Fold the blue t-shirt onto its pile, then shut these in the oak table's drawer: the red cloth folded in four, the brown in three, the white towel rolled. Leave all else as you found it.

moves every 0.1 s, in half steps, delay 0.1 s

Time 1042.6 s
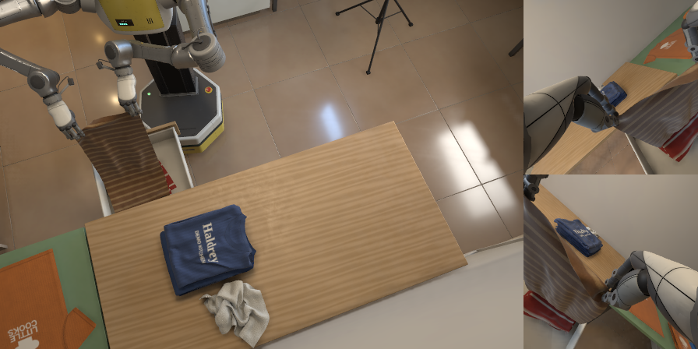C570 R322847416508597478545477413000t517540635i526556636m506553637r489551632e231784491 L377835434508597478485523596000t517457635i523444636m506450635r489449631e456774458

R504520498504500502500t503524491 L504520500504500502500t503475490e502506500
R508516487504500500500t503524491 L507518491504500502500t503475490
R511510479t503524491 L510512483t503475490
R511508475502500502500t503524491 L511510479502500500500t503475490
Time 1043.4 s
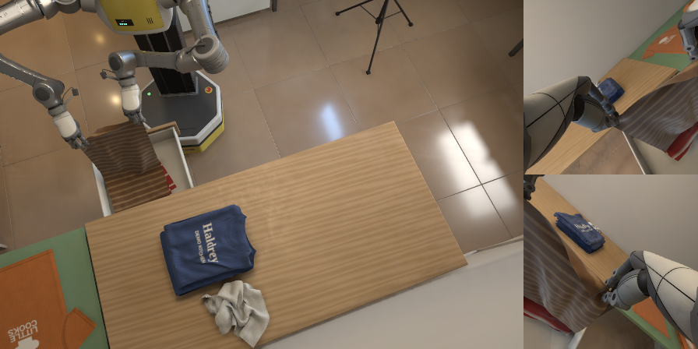C570 R324854408506598482545481413000t517540635i526556636m506553637r489551632e235787484 L379842427506598482485518597000t517457635i523444636m506450635r489449631e459777458

R508518481t503524491 L510520483502502500500t503475490
R508520483500500500500t503524491 L508520483t503475490
R508518481t503524491 L508520481t503475490
R510518481502500502500t503524491 L510520481500500502500t503475490
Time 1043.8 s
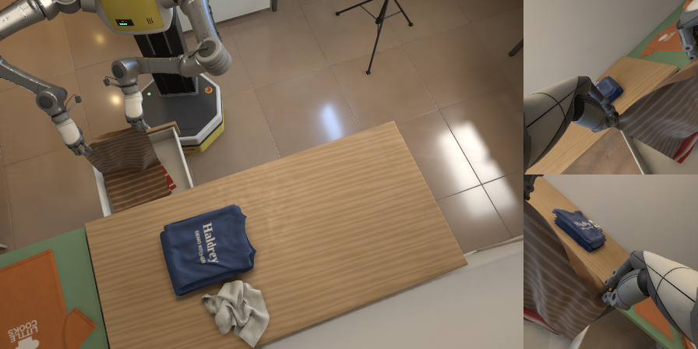C570 R326859403506598483545482413000t517540635i526556636m506553637r489551632e238789480 L380847422506598483485517597000t517457635i523444636m506450635r489449631e461781459

R508520481t503524491 L510520481t503475490
R510520483t503524491 L510520483502500502500t503475490e506526501
R508520483500500500500t503524491 L508520483t503475490e504528500
R508520481t503524491 L508520481t503475490
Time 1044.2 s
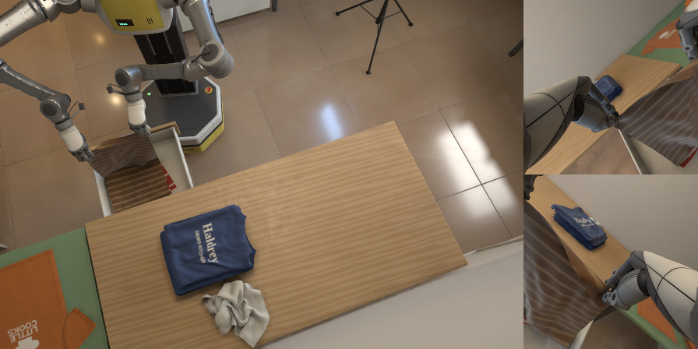C570 R328863399505599485545484412000t517540635i526556636m506553637r489551632e241792476 L382852418505599485485516598000t517457635i523444636m506450635r489449631e463785459

R508518481t503524491 L508520481t503475490
R510518483502500500500t503524491 L510518483500500500500t503475490
R508518483t503524491 L510520483502500500500t503475490
R508518481t503524491e521510478 L510520481t503475490
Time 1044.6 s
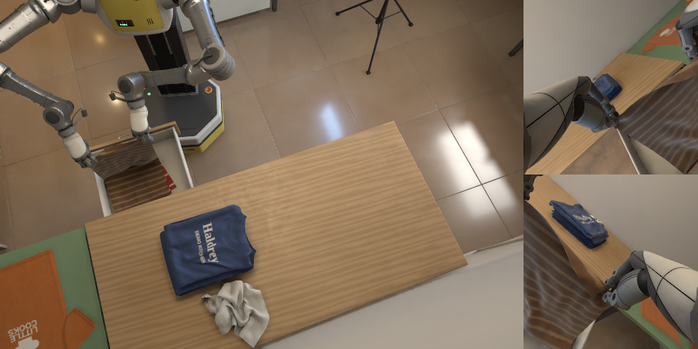C570 R329869393505599486545485412000t517540635i526556636m506553637r489551632e245796472 L384857412505599486485515598000t517457635i523444636m506450635r489449631e464790459

R508520481500500502500t503524491 L510520481t503475490
R508520481t503524491 L508520483500500502500t503475490
R510520483502500500500t503524491 L508522483502500502500t503475490
R510516485t503524491 L508518483t503475490
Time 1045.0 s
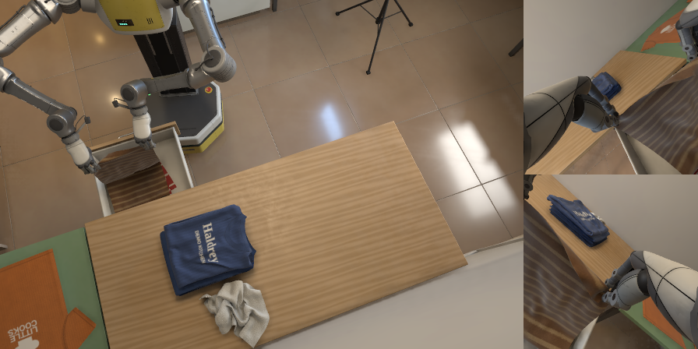C570 R331873389505599487546486412000t517540635i526556636m506553637r489551632e248798469 L385861408505599487485514598000t517457635i523444636m506450635r489449631e464792459

R505508493t503524491 Lt503475490
Rt503524491 Lt503475490
Rt503524491 L502496504t503475490
Rt503524491 Lt503475490
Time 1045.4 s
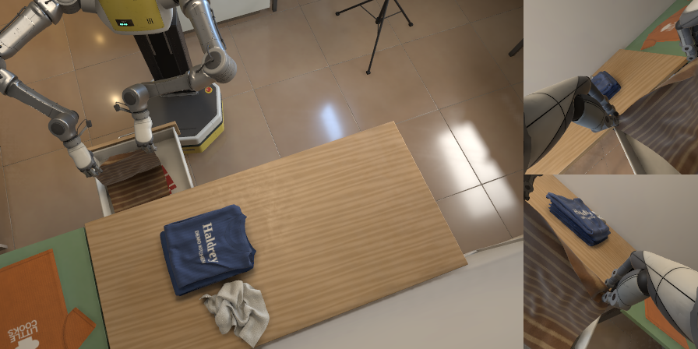C570 R331875388505599487546486412000t517540635i526556636m506553637r489551632e250800468 L386863407505599487485514598000t517457635i523444636m506450635r489449631e464794459

Rt503524491 Lt503475490
Rt503524491 Lt503475490
Rt503524491 Lt503475490
Rt503524491 Lt503475490
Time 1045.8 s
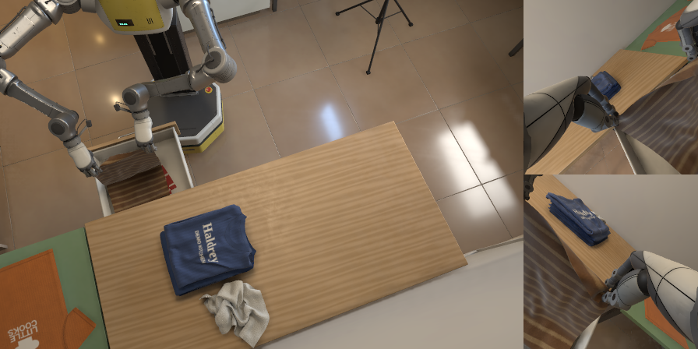C570 R331875387505599487545486412000t517540635i526556636m506553637r489551632e250800468 L386863406505599487485514598000t517457635i523444636m506450635r489449631e464794459

Rt503524491 Lt503475490
Rt503524491 Lt503475490
Rt503524491 Lt503475490
Rt503524491 Lt503475490
Rt503524491 Lt503475490
Rt503524491 Lt503475490
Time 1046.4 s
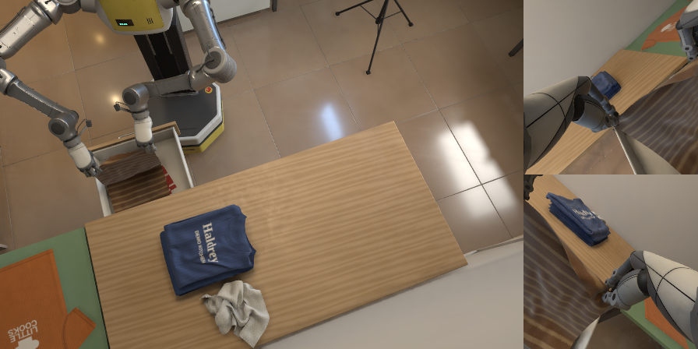C570 R331875387505599487545486412000t517540635i526556636m506553637r489551632e250800468 L386863406505599487485514598000t517457635i523444636m506450635r489449631e464794459

Rt503524491 Lt503475490
Rt503524491 Lt503475490
Rt503524491 Lt503475490
Rt503524491 Lt503475490
Rt503524491 Lt503475490
R502498500t503524491 L502500500t503475490
R505504495t503524491 L507504489t503475490
R508512487t503524491 L511510477t503475490
R510518485t503524491 L513514473t503475490e498504498
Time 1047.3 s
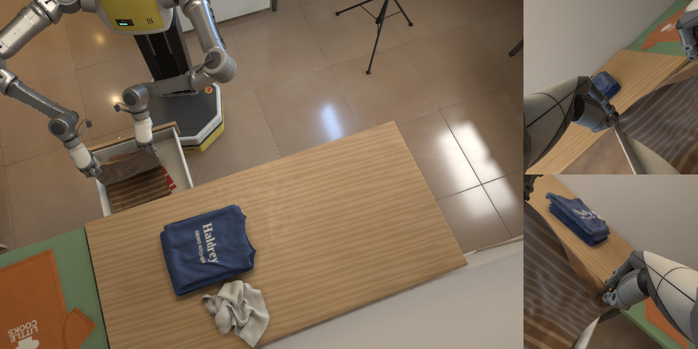C570 R331876387505599487545486412000t517540635i526556636m506553637r489551632e251800467 L386864405505599487485514598000t517457635i523444636m506450635r489449631e464794459

R508518483t503524491 L511514473t503475490
R508516485t503524491 L511512471t503475490
R508514487t503524491 L513512473t503475490
R508516485t503524491 L513512473t503475490
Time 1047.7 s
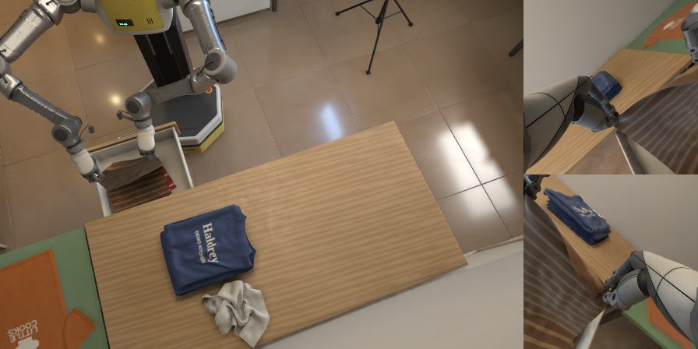C570 R333880383505599487546487412000t517540635i526556636m506553637r489551632e254803465 L389867398505599487485513598000t517457635i523444636m506450635r489449631e464795459

R510516485t503524491 L511514473t503475490
R508518485t503524491 L509518479t503475490
R508522485t503524491 L508524487t503475490
R506524485t503524491 L507528489t503475490
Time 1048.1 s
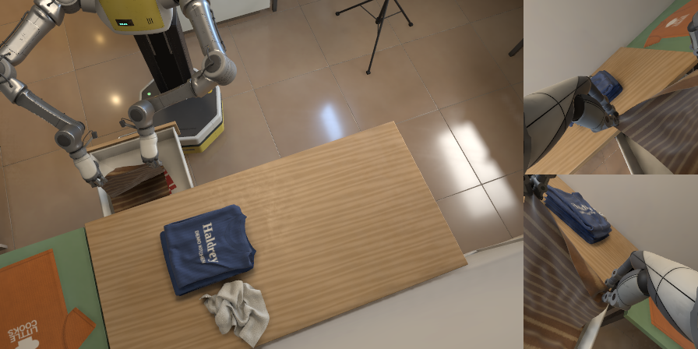C570 R335884379505599487546487412000t517540635i526556636m506553637r489551632e257807462 L391871392505599487485513598000t517457635i523444636m506450635r489449631e464798459

R508524485t503524491 L507528489t503475490e494518499
R508524485t503524491 L505526489t503475490e488516497
R508524487t503524491 L505526489t503475490
R506524487t503524491 L505528491t503475490
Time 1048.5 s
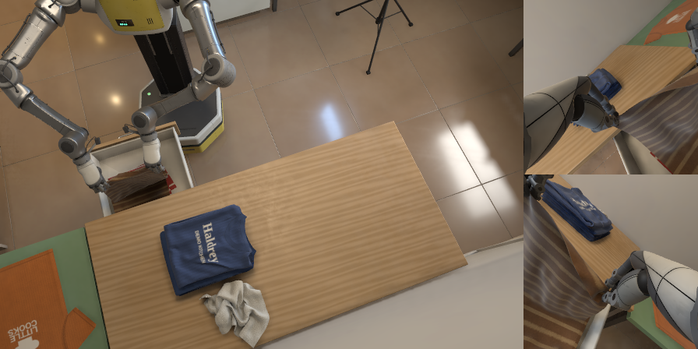C570 R336890375505599488546487412000t517540635i526556636m506553637r489551632e262811460 L392877389505599487485513598000t517457635i523444636m506450635r489449631e463802459

R508524487t503524491 L507528491t503475490
R506526487498502500500t503524491 L507528489t503475490
R508528487t503524491 L505530493498500500500t503475490
R506528487496500500500t503524491e527526491 L503530492496500500500t503475490
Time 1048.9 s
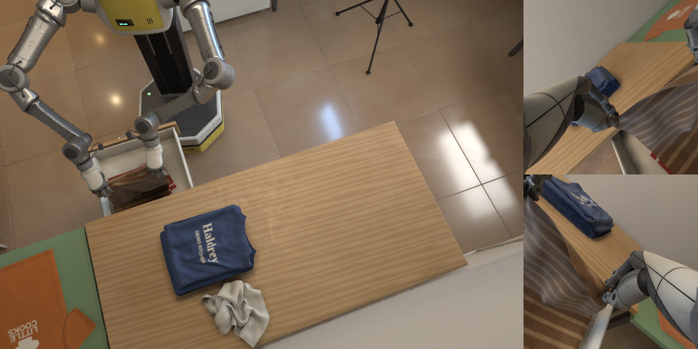C570 R337896371505599487545486412000t517540635i526556636m506553637r489551632e266816459 L393884386505599487485513598000t517457635i523444636m506450635r489449631e461807459

R506528487t503524491 L505530493t503475490
R506530487496500500500t503524491 L505530493498500500500t503475490e490520501
R507530489t503524491 L505530493496500500500t503475490e484522498
R506528487t503524491 L505528493t503475490
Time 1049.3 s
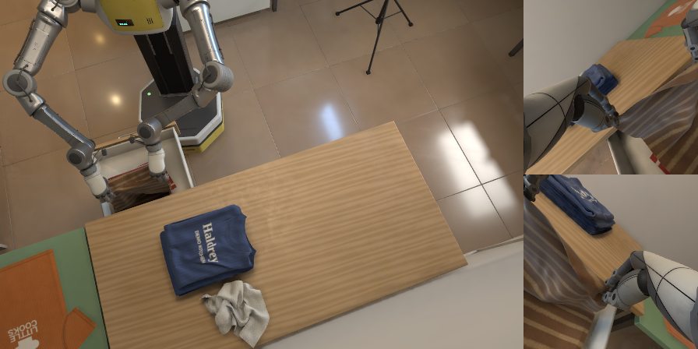C570 R339903367505599485545485412000t517540635i526556636m506553637r489551632e270822458 L394891384505599486485515598000t517457635i523444636m506450635r489449631e460812459

R505528489496500500500t503524491 L503528494498500500500t503475490
R502528498t503524491 L504530498498500500500t503475490
R499528506496500500500t503524491 L500528504496500500500t503475490
R499526508t503524491 L499526508496500500500t503475490
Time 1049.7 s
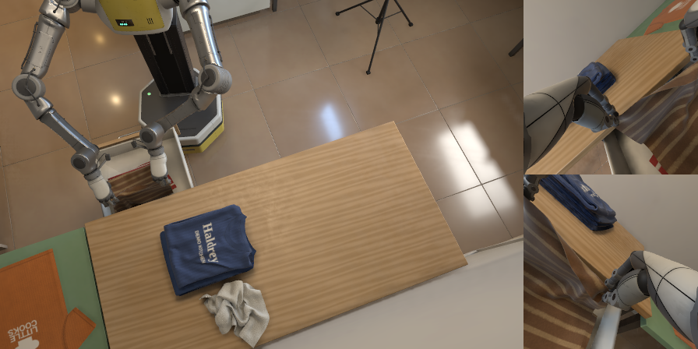C570 R339910365506599484545483412000t517540635i526556636m506553637r489551632e274828458 L394898382506599484485517597000t517457635i523444636m506450635r489449631e458817459

R499526510t503524491 L499526508t503475490
R497522510498500500500t503524491 L499522510498500500500t503475490
R497518510t503524491 L496520514t503475490e490512501
R499516512t503524491 L496516516t503475490
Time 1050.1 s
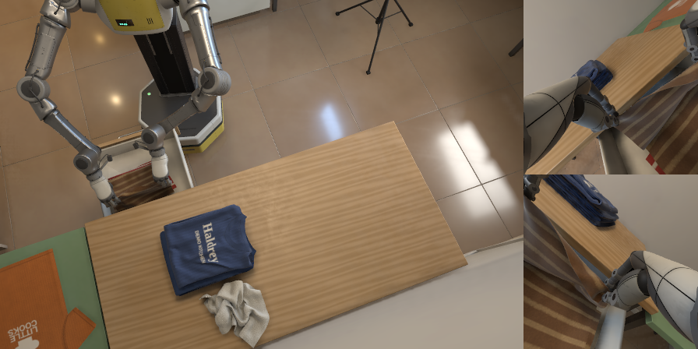C570 R339916366506598482545482413000t517540635i526556636m506553637r489551632e275835461 L394904384506598482485519597000t517457635i523444636m506450635r489449631e457822460

R499514512t503524491 L496512516t503475490
R496508516t503524491 L495508522t503475490
R495500522t503524491 L493502527t503475490
R495494524t503524491 L492498529t503475490
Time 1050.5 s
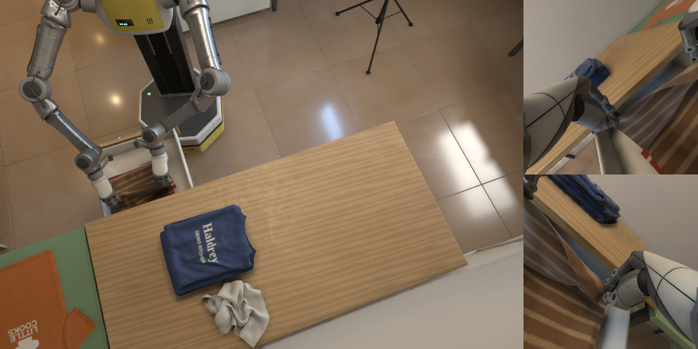C570 R338920368506598482545481413000t517540635i526556636m506553637r489551632e274838463 L393908387506598482485519597000t517457635i523444636m506450635r489449631e456824461

R491496525t503524491 L492496529t503475490
R493496525t503524491 L493496527t503475490
R495496524t503524491 L491500527t503475490
R493500521t503524491 L490504529t503475490e496502500
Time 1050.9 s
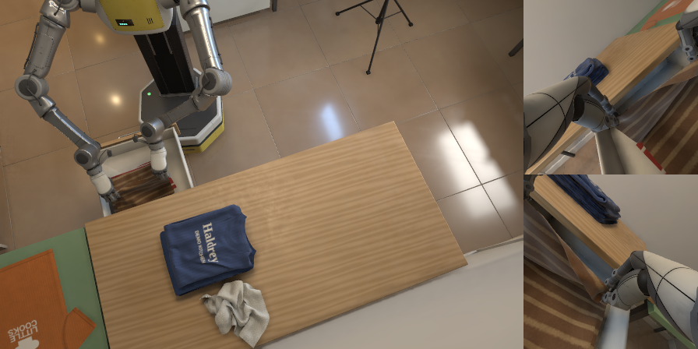C570 R337919373506598482545481413000t517540635i526556636m506553637r489551632e269839466 L391907393506598482485519597000t517457635i523444636m506450635r489449631e458825461

R493504521t503524491 L492506529t503475490
R495504522498500498500t503524491 L492506529t503475490
R493504521t503524491 L492510531498500500500t503475490
R493504521t503524491 L490510531t503475490
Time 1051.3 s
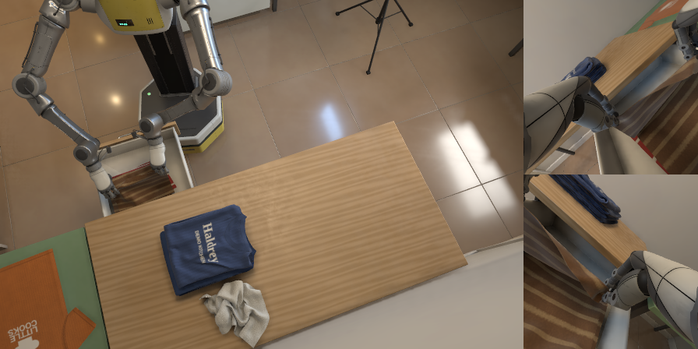C570 R335920378507598481545480413000t517540635i526556636m506553637r489551632e265841470 L389909400506598482485519597000t517457635i523444636m506450635r489449631e458827462

R493504521t503524491 L490510529t503475490
R495504522498500500500t503524491 L492508529t503475490e492508501
R496504520t503524491 L492510529498500498500t503475490
R494510519t503524491 L493514527t503475490
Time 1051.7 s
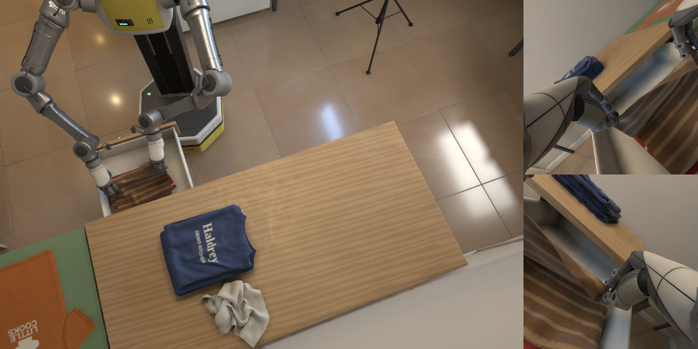C570 R333921382507598481545480413000t517540635i526556636m506553637r489551632e262843473 L386911405506598481485520597000t517457635i523444636m506450635r489449631e457829463

R496514520t503524491 L493520527t503475490
R495516522498500500500t503524491 L493522525t503475490
R496514520t503524491e497514512 L493522525t503475490
R496514520t503524491 L493522525498500500500t503475490
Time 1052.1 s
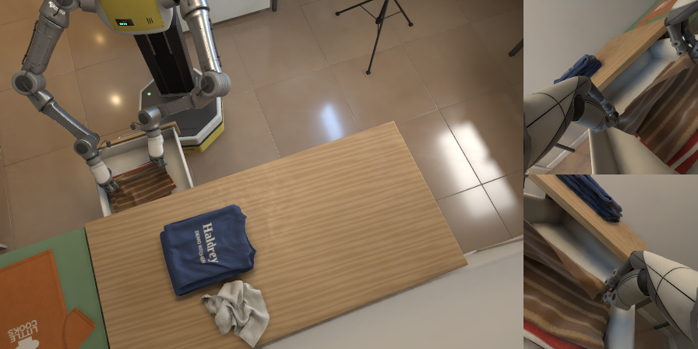C570 R332924386507598480545479413000t517540635i526556636m506553637r489551632e261846477 L385916411507598480485521597000t517457635i523444636m506450635r489449631e455833464

R496512520t503524491 L493522527t503475490e489518505
R494514519t503524491 L493522525t503475490e489516505
R494516519498500500500t503524491 L493522525498500500500t503475490e489518507
R496514516t503524491 L495522522t503475490
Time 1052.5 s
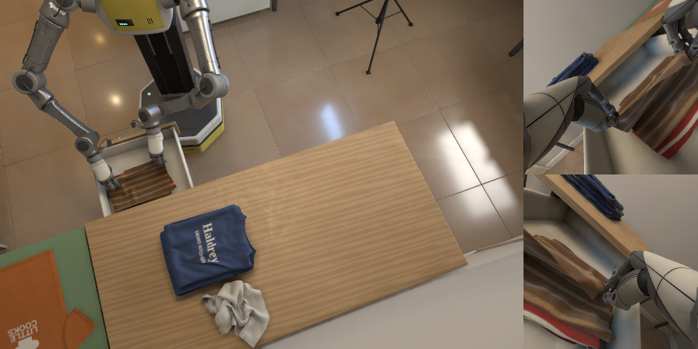C570 R331928390507598480545479413000t517540635i526556636m506553637r489551632e259849480 L383921416507598479485522596000t517457635i523444636m506450635r489449631e454837465

R498514514t503524491 L498522518t503475490
R499514510t503524491 L496524514t503475490
R499514510498500500500t503524491 L496524514t503475490
R499514510t503524491 L498524516498500500500t503475490
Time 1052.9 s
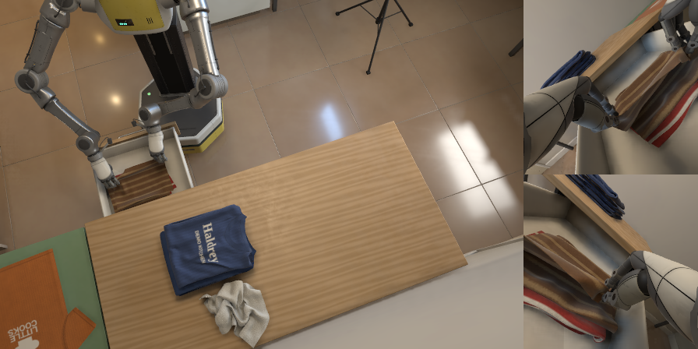C570 R330931392507597479545478413000t517540635i526556636m506553637r489551632e259852483 L381926420508597479485522596000t517457635i523444636m506450635r489449631e452842467

R499514512t503524491 L498522516t503475490
R499514510t503524491 L496522516t503475490
R497512510498500500500t503524491 L496524516t503475490e487514505
R497514510t503524491 L498524514498500500500t503475490
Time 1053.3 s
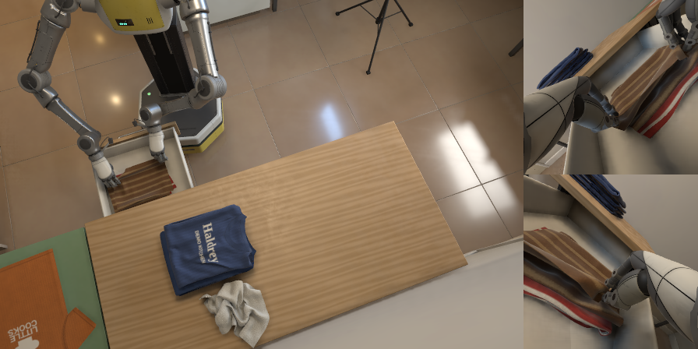C570 R329935394507597478545477413000t517540635i526556636m506553637r489551632e260856486 L380932423508597478485523596000t517457635i523444636m506450635r489449631e450846469

R499514510t503524491 L499520512t503475490
R501506506t503524491 L499512510t503475490
Rt503524491 Lt503475490
Rt503524491 Lt503475490
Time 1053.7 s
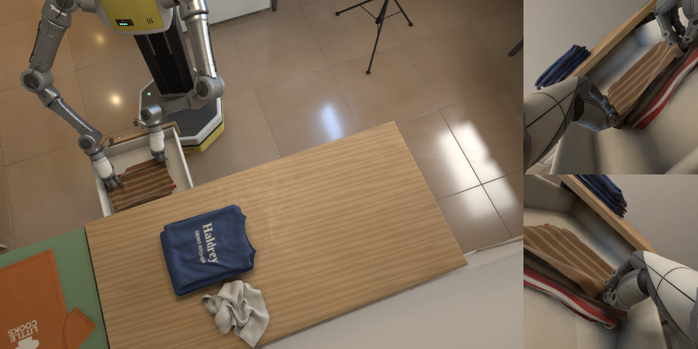C570 R329938396508597477545476414000t517540635i526556636m506553637r489551632e260859488 L380936425508597477485524596000t517457635i523444636m506450635r489449631e448849471

Rt503524491 Lt503475490
Rt503524491 Lt503475490
R500498504t502517494i497492497m500497497r500504500 L502498504t502483493i500510496m500501499r500496500
R499498508t500504498i499503499m500507499r500511500 L501500506502500500500t500497497i502499499m501492500r500489501
R499498508t499495499i499508499m500516501r500515500 L499502506504500500500t499507499i502491500m500488500r500490500
R499496508t499493500i499512500m500513500r500512500 L499502506t499509500i500491499m500486501r500489500
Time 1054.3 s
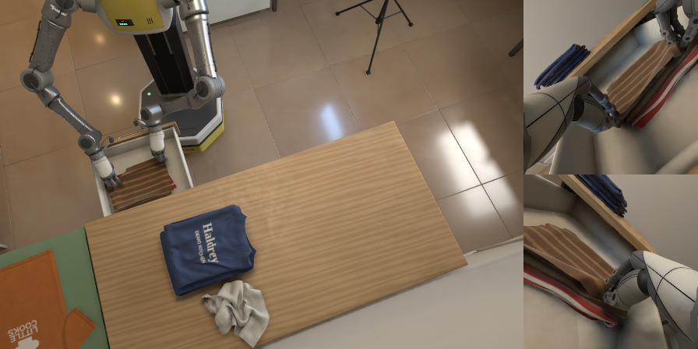C570 R328938397508597477545476414001t517541634i525558636m507558636r489558632e260859489 L380937425508597478485523596000t517457634i525442636m506445635r489442632e448849471

R499496506t498491500i499512499m500509499r500507500 L499500508502502502500t498509501i500491499m500489501
R499498506t500499501i500503500m500498499r499500500 L499500508504502502500t500501501i500499500m500498501r500498500
R499498508t500499500i500501499m500500499r500502500 L501500506t500501500i500499500m500499500r500497500
R497496510502500500500t499497500i501503500m500503500r500505500 L499500506504500500500t499504500i500496500m500496500r500495500
